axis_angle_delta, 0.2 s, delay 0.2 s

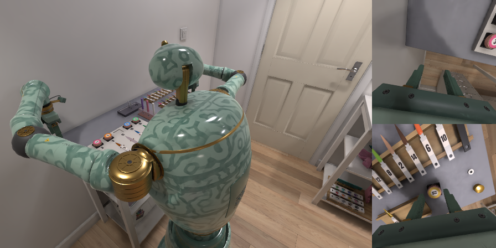R 419 -507 47, 0 1 -100, -27 -96 -1, 47. L 667 212 82, 0 0 -100, -100 1 0, 50. Base. Camera -169 420 625, 44 -68 -59, -82 -57 3

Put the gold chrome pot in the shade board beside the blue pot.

right position: 0.0 -0.1 -2.8; rotation: 0.14 -0.97 -0.18 0.1
left position: 0.0 0.0 0.0; rotation: -0.55 0.18 -0.81 0.1
base: 0.0 0.0 0.0
